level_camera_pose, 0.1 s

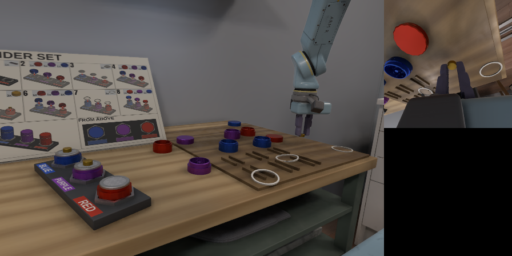R 322 158 716, 0 100 0, 99 0 17, 16. Base. Camera 206, 1 21 98, 100 -2 0
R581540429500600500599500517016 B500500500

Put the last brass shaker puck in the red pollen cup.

R569539420500600499599500513013
